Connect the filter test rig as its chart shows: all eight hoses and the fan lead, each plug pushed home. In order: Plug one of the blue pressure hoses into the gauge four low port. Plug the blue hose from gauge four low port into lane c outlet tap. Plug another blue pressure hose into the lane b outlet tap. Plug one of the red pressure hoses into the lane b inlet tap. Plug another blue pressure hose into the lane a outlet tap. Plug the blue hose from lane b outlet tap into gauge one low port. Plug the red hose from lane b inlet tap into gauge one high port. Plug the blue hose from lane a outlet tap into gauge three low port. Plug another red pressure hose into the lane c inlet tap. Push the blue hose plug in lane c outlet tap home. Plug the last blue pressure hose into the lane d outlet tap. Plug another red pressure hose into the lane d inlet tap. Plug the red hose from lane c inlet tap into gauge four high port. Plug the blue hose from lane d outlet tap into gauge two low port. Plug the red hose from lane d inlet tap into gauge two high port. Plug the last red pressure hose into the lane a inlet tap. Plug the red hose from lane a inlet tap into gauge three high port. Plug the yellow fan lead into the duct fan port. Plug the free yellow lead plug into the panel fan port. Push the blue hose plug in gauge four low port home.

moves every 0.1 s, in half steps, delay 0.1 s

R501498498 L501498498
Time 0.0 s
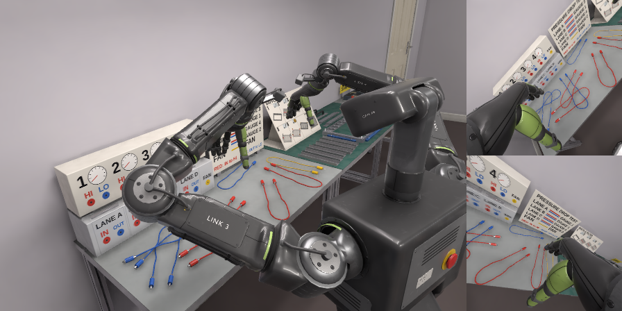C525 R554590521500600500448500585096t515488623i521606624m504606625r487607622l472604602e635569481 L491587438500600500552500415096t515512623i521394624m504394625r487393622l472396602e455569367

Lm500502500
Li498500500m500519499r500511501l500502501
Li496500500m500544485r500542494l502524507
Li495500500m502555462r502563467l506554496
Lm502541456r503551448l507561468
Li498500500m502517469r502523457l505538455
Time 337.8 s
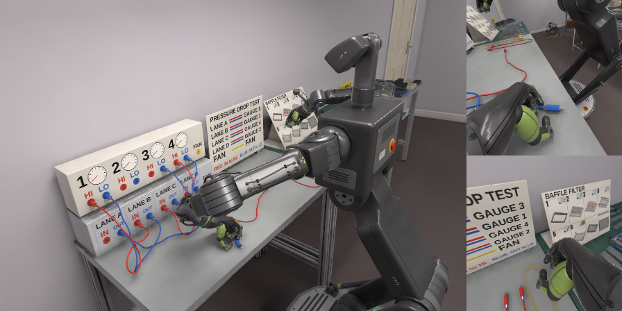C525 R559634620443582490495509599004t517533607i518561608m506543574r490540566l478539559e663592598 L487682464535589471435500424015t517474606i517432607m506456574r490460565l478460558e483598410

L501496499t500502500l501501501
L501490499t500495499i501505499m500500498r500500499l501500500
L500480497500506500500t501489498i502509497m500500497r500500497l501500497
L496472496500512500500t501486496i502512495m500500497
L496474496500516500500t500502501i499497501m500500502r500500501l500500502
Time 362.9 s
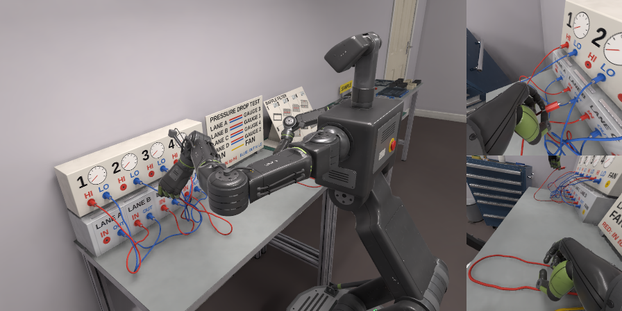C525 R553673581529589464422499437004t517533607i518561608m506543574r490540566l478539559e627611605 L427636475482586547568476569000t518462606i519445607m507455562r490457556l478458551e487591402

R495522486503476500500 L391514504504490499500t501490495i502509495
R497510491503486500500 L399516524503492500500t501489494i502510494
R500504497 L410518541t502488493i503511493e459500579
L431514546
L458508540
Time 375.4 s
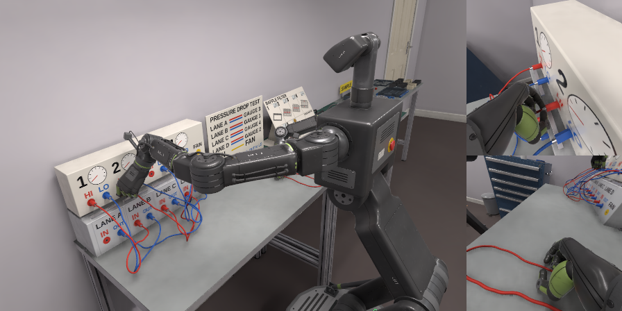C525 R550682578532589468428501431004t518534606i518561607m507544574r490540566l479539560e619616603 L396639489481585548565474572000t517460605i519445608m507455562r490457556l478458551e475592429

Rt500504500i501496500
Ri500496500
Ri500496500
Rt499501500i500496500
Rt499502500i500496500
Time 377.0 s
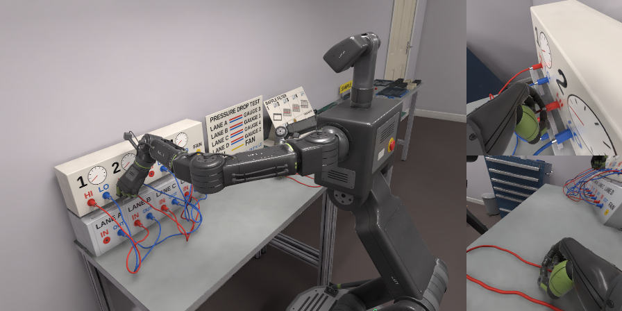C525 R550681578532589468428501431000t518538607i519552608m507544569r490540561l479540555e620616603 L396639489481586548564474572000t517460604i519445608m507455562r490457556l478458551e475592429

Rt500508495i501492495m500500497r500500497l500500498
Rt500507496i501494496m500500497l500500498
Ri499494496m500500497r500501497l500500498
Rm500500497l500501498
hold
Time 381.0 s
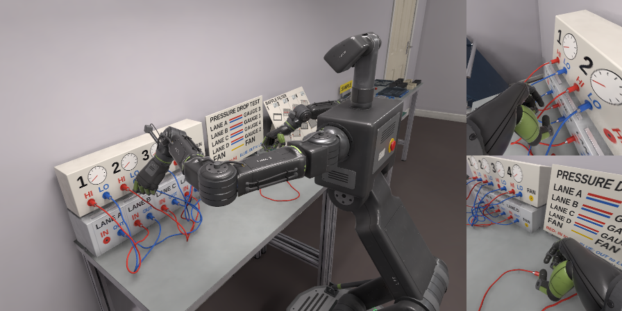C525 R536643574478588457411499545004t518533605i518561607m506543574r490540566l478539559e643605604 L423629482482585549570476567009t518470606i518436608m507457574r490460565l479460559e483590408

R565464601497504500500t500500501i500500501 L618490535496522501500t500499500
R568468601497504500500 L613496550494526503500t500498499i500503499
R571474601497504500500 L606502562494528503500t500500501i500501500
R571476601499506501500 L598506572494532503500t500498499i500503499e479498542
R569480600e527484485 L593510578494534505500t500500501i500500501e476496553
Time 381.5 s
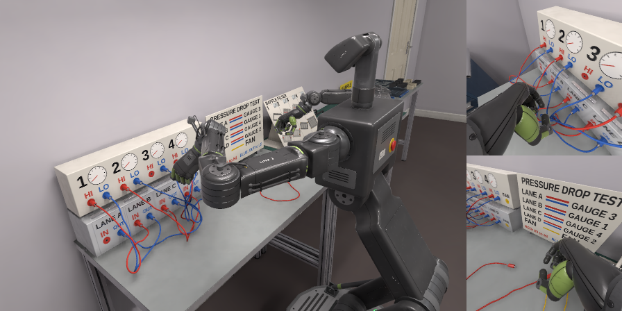C525 R554634602475586456413499549004t518533606i518561608m506543574r490540566l478539559e662597599 L452629497491587548585482549005t518468606i518438607m507457574r490460566l479461559e482590411

R571484601500504500500e533486483 L588514579496536507500t500497499i500503499e473498561
R571486598500506500500 L585520579497536506500t500500501i500500501
R568486595 L580520576498536504500
R561492588501502499500 L573524569498534504500
R549494569501504499500 L556518554500526503500
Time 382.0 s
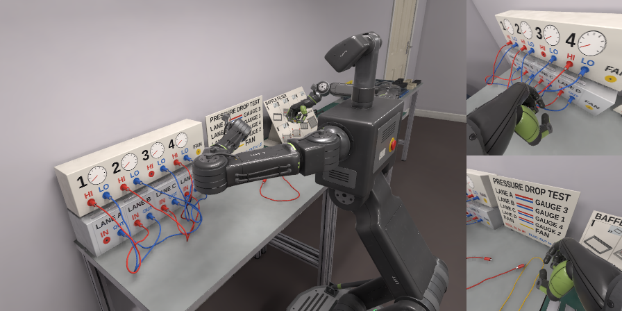C525 R572631629473586457415499552004t518533606i518561608m506543574r490540566l478539559e668594596 L475635518501589546597489519004t518467607i518439608m507457574r490460566l479461559e475592429

R533496543 L537512534501518501500e493500534
R518496522 L519504518501510501500e495494515
R505496506 L507500504e498502507
L500500497500502500500e500504500
L499500496
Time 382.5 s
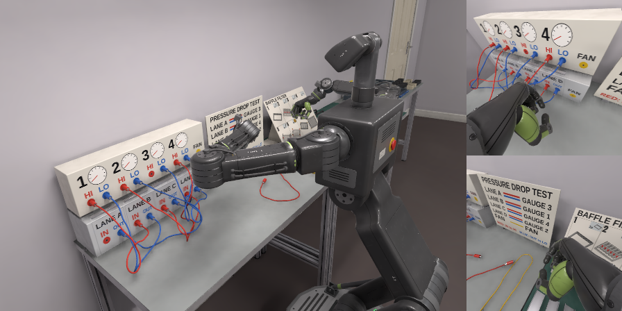C525 R577631636473586458415500553004t518533606i518561608m506543574r490540566l478539559e667594596 L480637524505589546599490510004t518467607i518439608m507457574r490460566l479461559e474592434

L500498497
R500496497
hold
hold
L499498496
R497496494 L499500493
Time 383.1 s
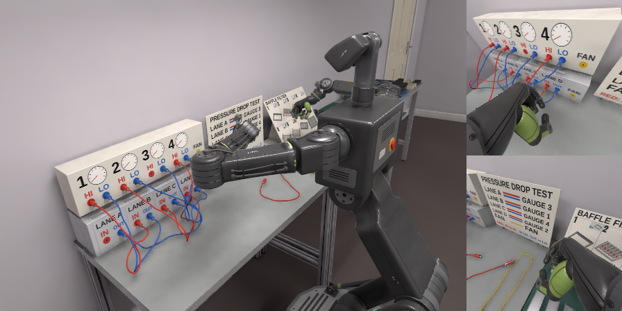C525 R577631636473586458415500553004t518533606i518561608m506543574r490540566l478539559e667594596 L480637524505589546599490510004t518467607i518439608m507457574r490460566l479461559e474592434

L499500493
hold
hold
L518506513500506500500
L537516534501512501500
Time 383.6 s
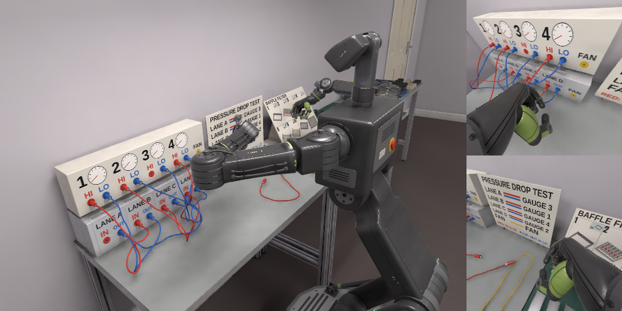C525 R576631635473587458415500553004t518533606i518561608m506543574r490540566l478539559e667594596 L481638524506589546599490508004t518467607i518439608m507457574r490460566l479461559e474593434

L558528553500520503500
L572536564501526504500e499520583
L576544566501526504500e503520588
L576550563501526504500
L578558559503526506500
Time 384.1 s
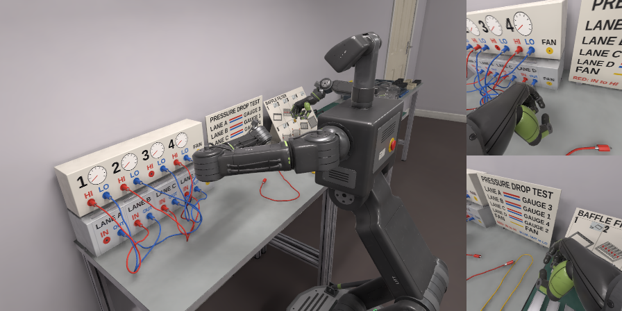C525 R576631636473586458415500553004t518533606i518561608m506543574r490540566l478539559e667595596 L500649542512589544599493486004t518467607i518439608m507457574r490460566l479461559e474599456

L573564554501526507500
L569570550503524506500e526544572
L568574549503522506500e529544566
L562574543503520506500e531546556
L553568535503518503500e531542545
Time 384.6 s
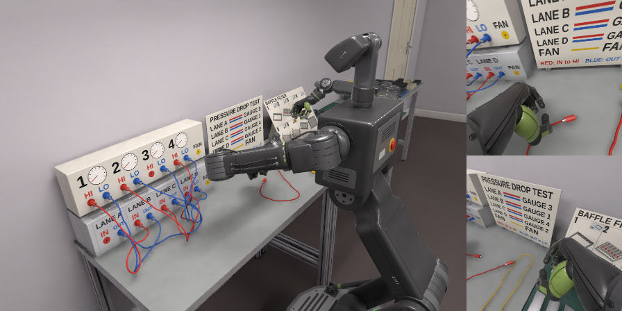C525 R576631636473587458415500553004t518533606i518561608m506543574r490540566l478539559e667595596 L519668557517589542594499465004t518467607i518439608m507457574r490460566l479461559e481612475

L536552524501512501500
L521534513501508501500
L510516505
L504504499
hold
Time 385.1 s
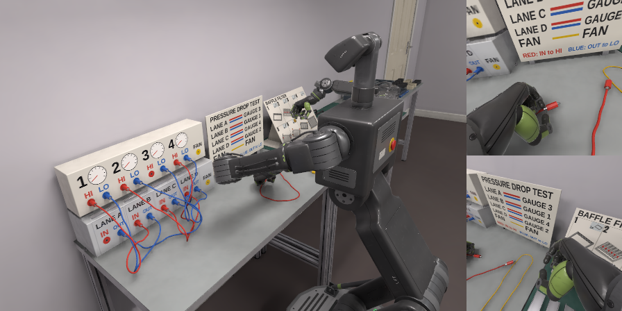C525 R576631635473587458415500553004t518533606i518561608m506543574r490540566l478539559e667595596 L524677561519589541591500458004t518467607i518439608m507457574r490460566l479461559e485617479

hold
hold
L491508503
L484516504
L484520504
L489518502
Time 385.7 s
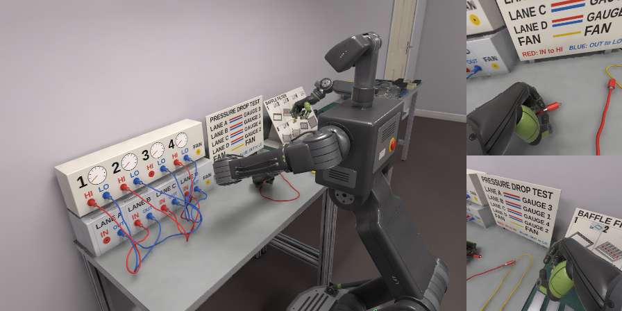C525 R576631636473586458415500553004t518533606i518561608m506543574r490540566l478539559e667595596 L522680562519589541591500458004t518467607i518439608m507457574r490460566l479461559e485618478

L494514500
L496512498
L500506506
L504504510e507498516
L505504509t499495500i500505500
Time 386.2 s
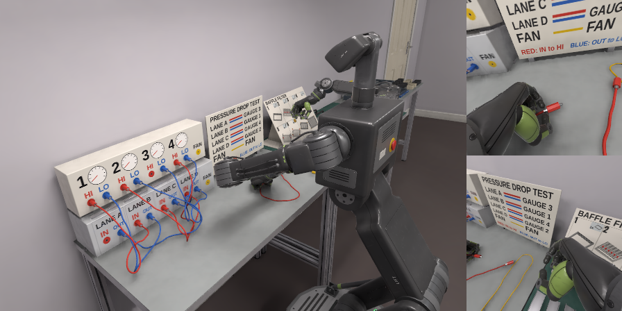C525 R577630635473587458415500553004t518533606i518561608m506543574r490540566l478539559e667595596 L521683563519589542591500458003t518467606i518439608m507457574r490460566l479461559e486619479

R499498499
hold
Lt500501500i500501499
Lt500496498i501505497m500500498r500500498l500500498
Lt501492495i502509494m500500497r500500497
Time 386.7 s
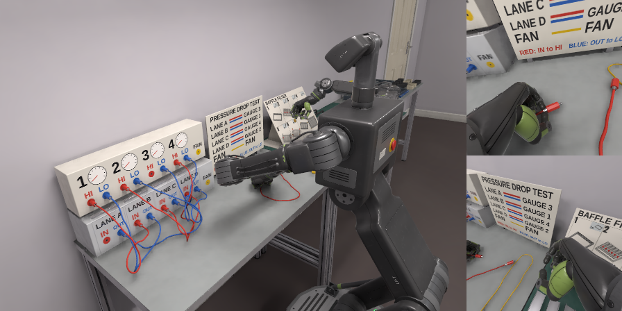C525 R576631635473586458415500553004t518533606i518561608m506543574r490540566l478539559e667595596 L522683564519589541591500458000t518464605i519444607m507457573r490460565l479461559e486619480

L500494497t501489495i502511495m500500497l501500497
L500482497i502510495m500500497r500500497
L500466497t501492496i502508496m500500497r500500497l501500498
L500456497t500495498i501505498m500500497l500500498
L500462497t500496499i500504499m500500497r500500497l500500498
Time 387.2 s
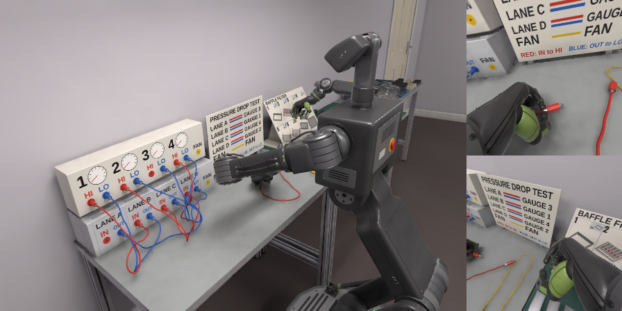C525 R576631636473586458415500553004t518533606i518561608m506543574r490540566l478539559e667595596 L522677564519589541591500458000t518462605i520445607m507457568r490460561l479461555e485617480

L501480499m500500497l500500498
Li500505498m500500497r500499497l500499498e498490504
Lt501495497m500500497l500499498
hold
L495490491500496497500m500499499r499499499l500499499
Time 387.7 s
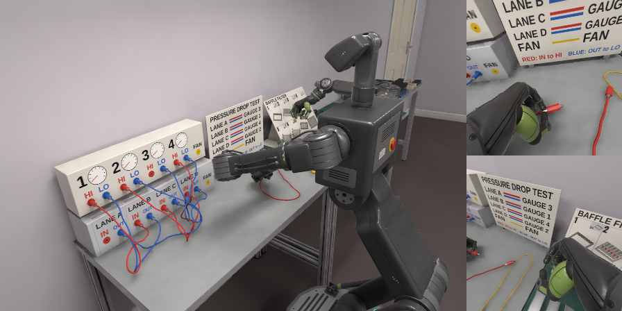C525 R576631636473586458415500553004t518533606i518561608m506543574r490540566l478539559e667594596 L522675564519589541591500458000t518463606i519445608m507457564r490459558l479460552e485615480

L481472482500486497500
L465454472500476500500
L453440459499470499500t501494498i501505497m500499499r500499499l500499499e481474477
L445434447500468497500t501494497i501506497e476466465
L440436439500470497500t501492496i502507496r500499499e473462454
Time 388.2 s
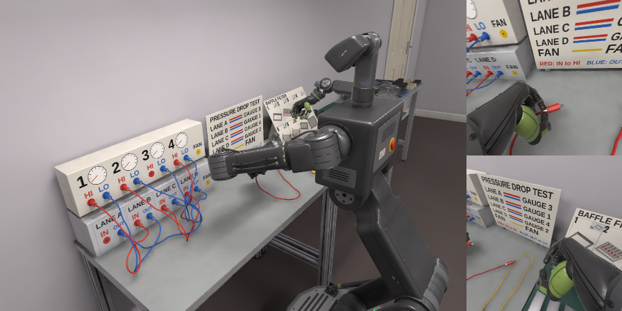C525 R576631635473586458415500553004t518533606i518561608m506543574r490540566l478539559e667594596 L512662556511589544598498479000t518463606i519445608m507455562r490458556l478458551e480609473

L437444430497472497500t501491496i502508496r500499499
L436452423497476497500t501490495i501509495
L433458420497482497500t501489494i501510494e478470416
L433462417497484497500t502488493i502512493e480466403
L435468416499484496500e489470398
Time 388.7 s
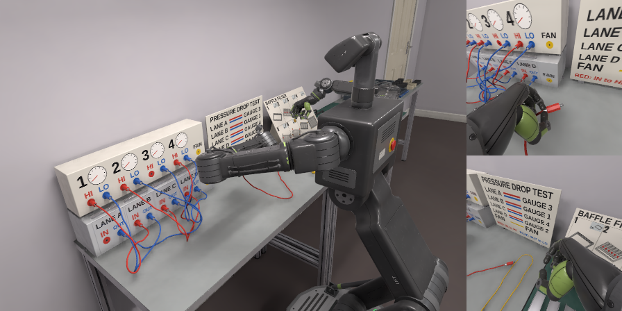C525 R576631635473586458415500553004t518533606i518561608m506543574r490540566l478539559e667595596 L494650535504589544600495500000t517462606i519446608m507455562r490457556l478458551e474601452

L433474415499486496500t502489494i502510494e498474390
L432480413499488499500t501493496i501507496e508482386
L430482412499488499500t501495497i501505497e517482384
L433488409500488497500i500505497e529482388
L436492409502488496500e539486389
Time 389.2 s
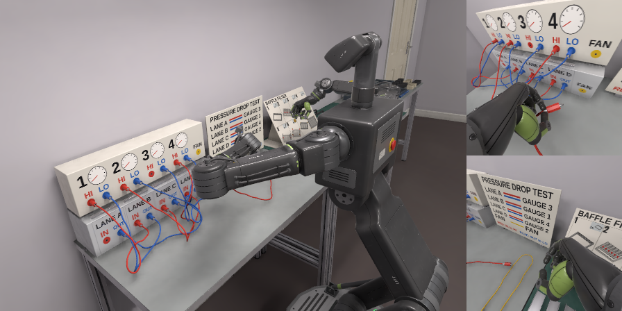C525 R576631635473586458415500553004t518533606i518561608m506543574r490540566l478539559e667595596 L476645512501590545599492512000t518463606i519446608m507455562r490457556l478458551e478595421

L439498406502486496500e545486397
L442500404500484497500
L446504402499482496500
L449510402500480494500
L451514401502478496500
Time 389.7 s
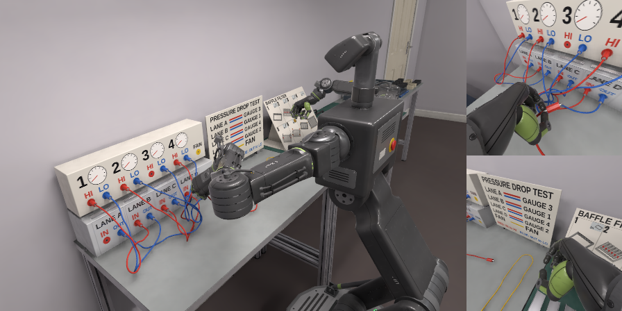C525 R576631635473586458415500553004t518533606i518561608m506543574r490540566l478539559e667595596 L459646483498589545595487530000t518463606i519446608m507455562r490457556l478458551e492592395

L453518401502478496500
L453522404502476496500
L452524405503476497500
L449530411503474497500
L443534419504472499500e519502482
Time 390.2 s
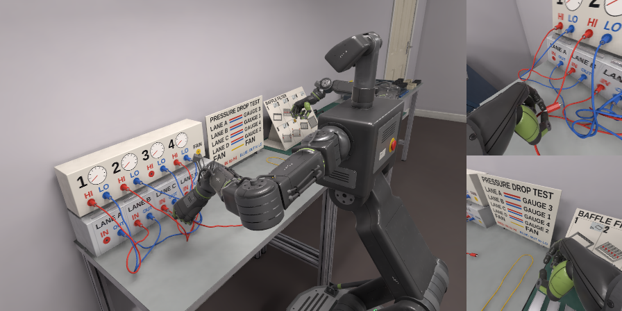C525 R576630635473586458415500553004t518533606i518561608m506543574r490540566l478539559e667595596 L447653460491588546586484548000t517463606i519446608m507455562r490457556l478458551e506589383

L435538437504472499500t501493497i501506497
L428538458506472497500
L437534480506476497500t501492496i501507496
L453522494503484500500t501491495i502508495
L473512501500490500500t501489495i502509495
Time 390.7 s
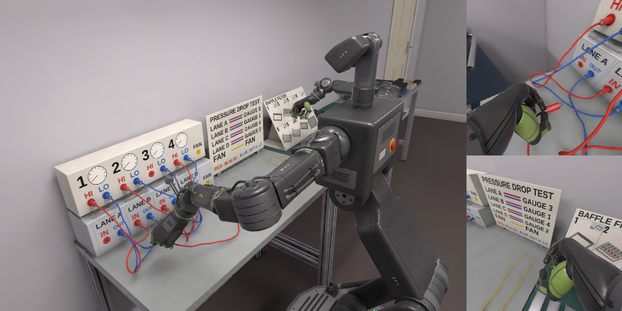C525 R576630635473587458415500553004t518533606i518561608m506543574r490540566l478539559e667595596 L430662450482586547573479565000t517463606i519446608m507455562r490457556l478458551e501591387

Lt501491496
Lt501495498i500505497
Li499506497
L501498499t501494497
hold
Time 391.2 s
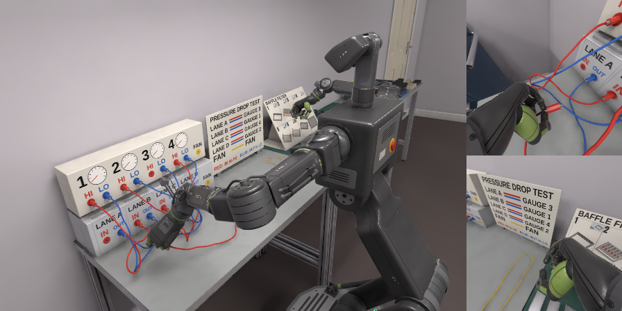C525 R576630635473587458415500553004t518533606i518561608m506543574r490540566l478539559e667595596 L429663450481586547572479567000t517463606i519446608m507455562r490457556l478458551e500591388

hold
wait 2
L503498500
hold
L501498501501500499500
hold
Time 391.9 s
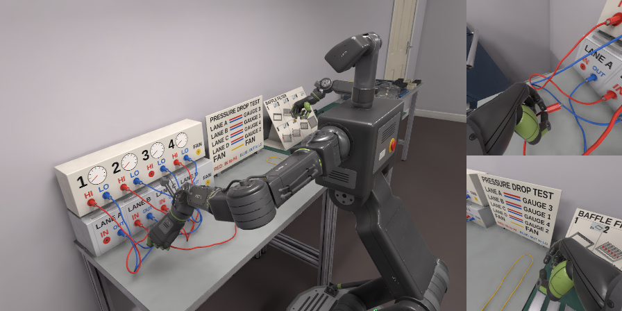C525 R576630635473587458415500553004t518533606i518561608m506543574r490540566l478539559e667595596 L429663450482586547572479567000t517463606i519446608m507455562r490457556l478458551e500591388

hold
hold
L493498513501498501500
L481498529503496500500
L469498546503494497500
L459498555503492497500
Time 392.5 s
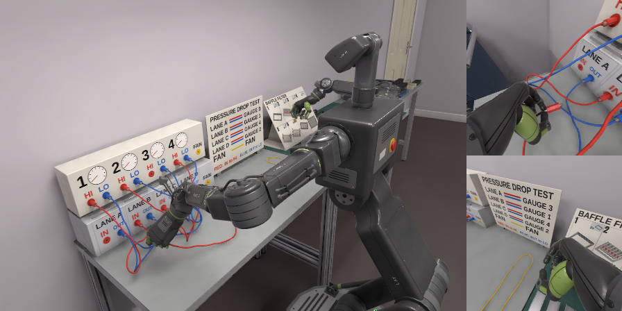C525 R576630635473587458415500553004t518533606i518561608m506543574r490540566l478539559e667595596 L426663454481586548570477568000t517463606i519446608m507455562r490457556l478458551e495592393

L450498558501492499500
L445500549501492499500
L438500534501494499500
L432502515501496499500e470502550
L429504492
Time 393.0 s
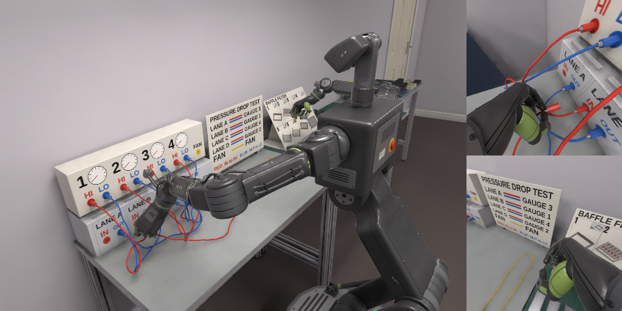C525 R576631635473587458415500553004t518533606i518561608m506543574r490540566l478539559e667595596 L410663467480585548565475572000t517463606i519446608m507455562r490457556l478458551e484595408

L431508474t501492496i501508496
L439522464t502491495i502509495
L444530464t502489494i502510494
L453538468t502488494i502511493
L463542472t502487493i502512492
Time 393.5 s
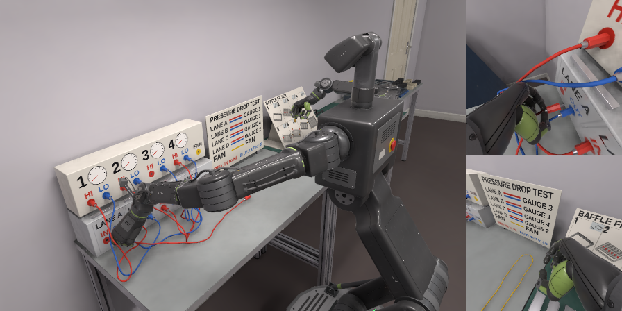C525 R576630635473587458415500553004t518533606i518561608m506543574r490540566l478539559e667595596 L392669460480585549565474572000t518462606i521446608m507455562r490457556l478458551e480599417

L474534478i500512492
L486522485
L495510491t502491495i502509495
Lt501492496i501508496
L500500497t501494497i500506496
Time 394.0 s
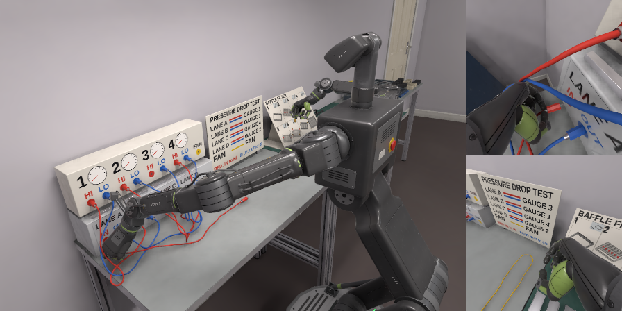C525 R576630635473587458415500553004t518533606i518561608m506543574r490540566l478539559e667595596 L387676456480585548565475572000t518462606i521446608m507455562r490457556l478458551e479603421

Li499506496
hold
hold
hold
L502496496506500495500
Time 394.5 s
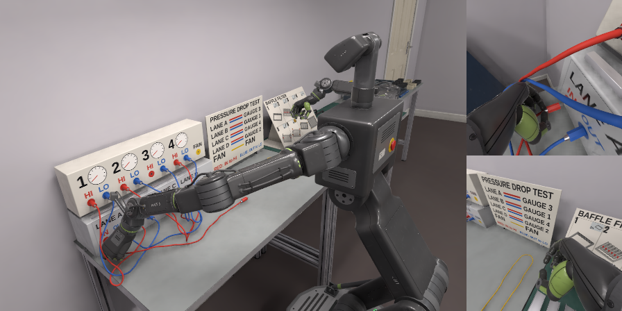C525 R576631635473587458415500553004t518533606i518561608m506543574r490540566l478539559e667595596 L387676456480585548565475572000t517462606i519446608m507455562r490457556l478458551e479603421

L502492496512500489500
L502492496513500488500t501493497
L502492496513502490500t501492496i502508495
L502494496509502495500t501491495i502509494
Lt502489495i502510494
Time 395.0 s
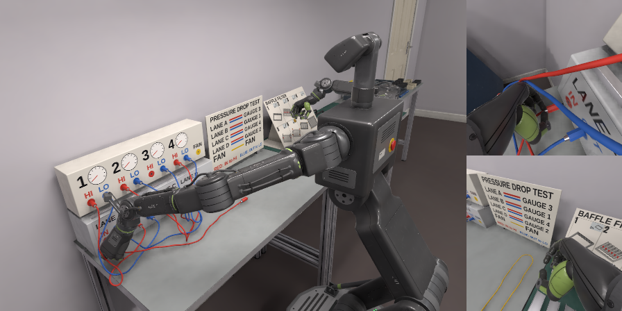C525 R576631635473587458415500553004t518533606i518561608m506543574r490540566l478539559e667595596 L387675456487582556563463569000t517462606i519446608m507455562r490457556l478458551e478603422

Lt502488494i502511493
Lt502487493i502512492
hold
hold
L496498504
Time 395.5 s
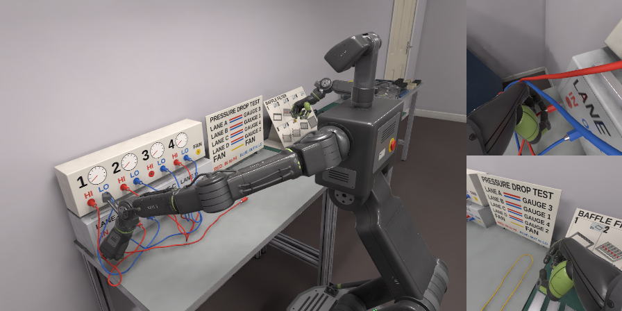C525 R576631635473587458415500553004t518533606i518561608m506543574r490540566l478539559e667595596 L387675456487582556563463569000t517461606i520446608m507455562r490457556l478458551e478603422

L493498510
L491498511501500499500t501490494i501511493
L491496508t501493497i500508496
L494490508t501495498i500506497
L496484504t501494497
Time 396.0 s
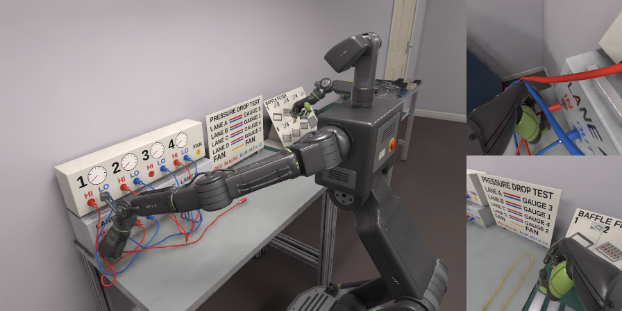C525 R576631635473587458415500553004t518533606i518561608m506543574r490540566l478539559e667595596 L385675458488582556562462569000t517462606i519446608m507455562r490457556l478458551e477604426

Li501507496
Lt502492496i502508495
L501496504t502491495i502510494
Lt502489494
Lt502488494i502512493
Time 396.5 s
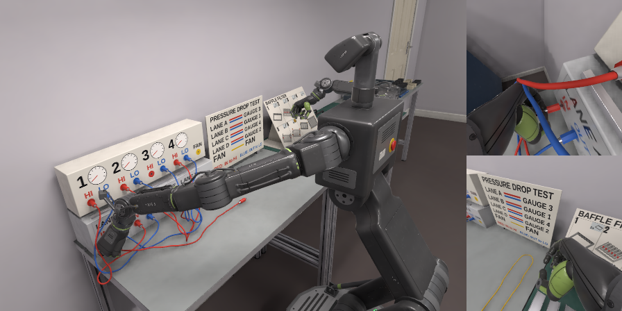C525 R576630635473587458415500553004t518533606i518561608m506543574r490540566l478539559e667595596 L385673458487582556562462569000t517462606i519446608m507455562r490457556l478458551e477604426

Lt502487493i502513492
hold
hold
L498496507
L495494513
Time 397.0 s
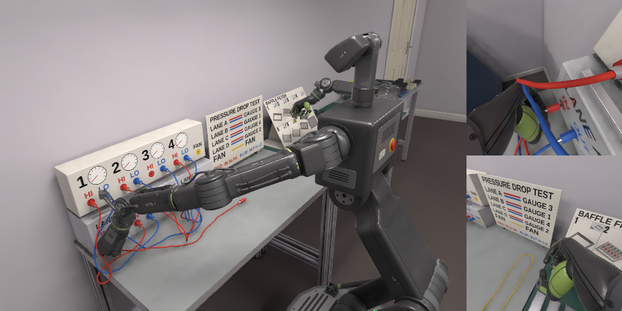C525 R576630635473587458415500553004t518533606i518561608m506543574r490540566l478539559e667595596 L385673458487582556562462569000t517462606i519446608m507455562r490457556l478458551e477604427

L492492518
L492492521
L491492522
L489492524
L489492527
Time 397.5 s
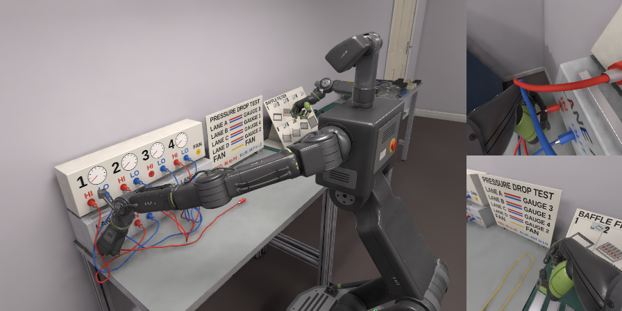C525 R576630635473587458415500553004t518533606i518561608m506543574r490540566l478539559e667595596 L383673458487582555561463570000t516462606i519446608m507455562r490457556l478458551e476605430

L488492528
hold
L492494521
L497496514
L503496509
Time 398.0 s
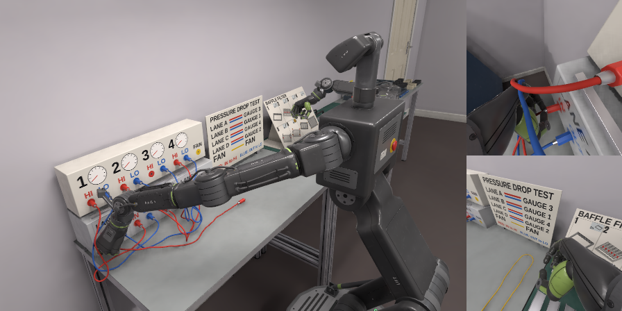C525 R577630635473587458415500553004t518533606i518561608m506543574r490540566l478539559e667595596 L383673459487582556561463569000t516462606i519446608m507455562r490457556l478458551e476605431

L506498503
L507498499
hold
hold
hold
